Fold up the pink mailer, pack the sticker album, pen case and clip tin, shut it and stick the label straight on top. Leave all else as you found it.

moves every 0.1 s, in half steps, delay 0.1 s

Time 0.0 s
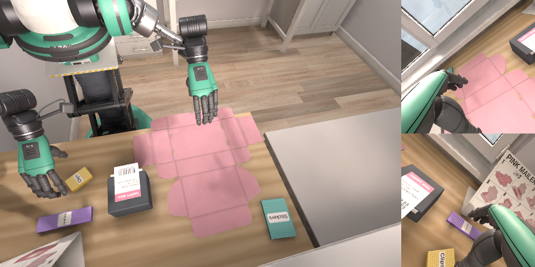C557 R413641305500600501528501404096t515488623i521606624m504606625r487607622l472604602e326623342 L506621352500600500473500596096t515512623i521394624m504394625r487393622l472396602e501628438

hold
R500492500e505504507 L501492502
R501474502e516504520 L499474503e503472508
R499456503498500501500e522494530 L499456503497500499500e502450512
R499446503e523484534 L499446503e502440512
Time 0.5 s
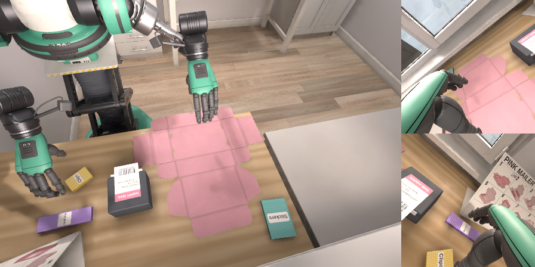C557 R413635305500600500528500404096t515488623i521606624m504606625r487607622l472604602e329623345 L506616352500600500473500596096t515512623i521394624m504394625r487393622l472396602e502622439

R499448503e523480534 L499448503e503440509
R500458500e522480532 L500456500e503444508
R499468498e519482534 L501466497e500450511
R499484498e518488536 L501482497503500501500e497458514
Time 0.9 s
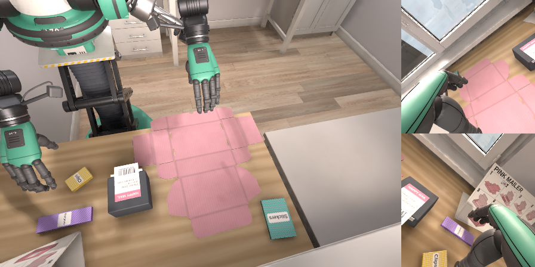C557 R413626305500600500528500404096t515488623i521606624m504606625r487607622l472604602e334618352 L506606353500600499473501596096t515512623i521394624m504394625r487393622l472396602e503610442

R500498500502500499500e514500527 L499496498e497478510
Re509506512
hold
hold
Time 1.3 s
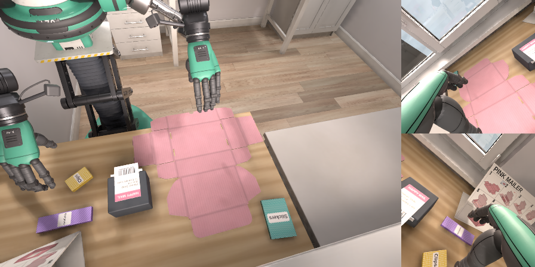C557 R413626305500600501528501404096t515488623i521606624m504606625r487607622l472604602e336619356 L506606352499600501473499596096t515512623i521394624m504394625r487393622l472396602e502608443

hold
B500502501
B500507503
B499515507
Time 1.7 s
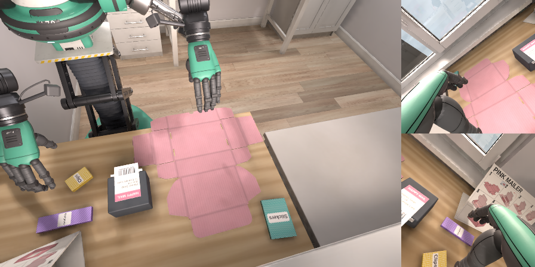C557 R414626306500600501528501404096t515488623i521606624m504606625r487607622l472604602e337618356 L507605353500600500473499596096t515512623i521394624m504394625r487393622l472396602e503608443

B499524511
B498533515
B498540518
B497546521
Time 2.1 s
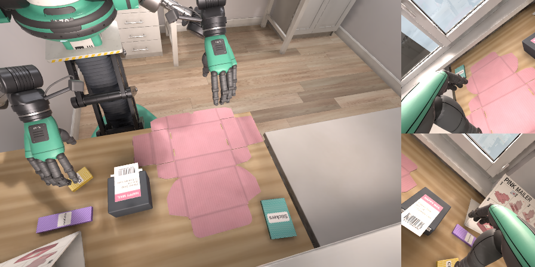C557 R432626311500600501532501405096t515488623i521606624m504606625r487607622l472604602e353618359 L523605362500600501469499595096t515512623i521394624m504394625r487393622l472396602e515608453

B497550523
B497553525
B497555526
B496555526
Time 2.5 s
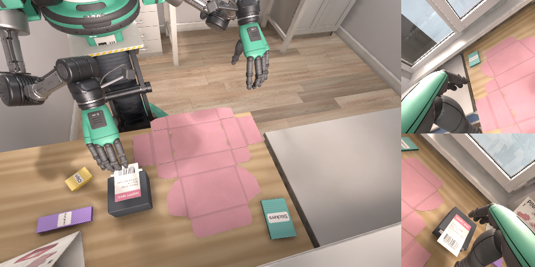C557 R462626323500600501539501408096t515488623i521606624m504606625r487607622l472604602e380618364 L549605380500600500462499593096t515512623i521394624m504394625r487393622l472396602e535608470

B496553525
B497550523
B498547521
B498541519
